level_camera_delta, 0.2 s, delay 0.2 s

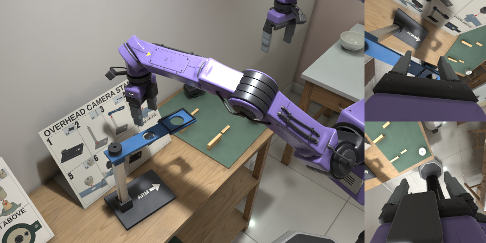R 324 640 1046, 0 100 0, 83 0 55, 94. L -109 721 779, 6 100 -4, 45 1 89, 69. Camera 1024, 0 70 72, 100 0 0

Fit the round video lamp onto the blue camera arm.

R500500500500500500500 L570571593499478494505
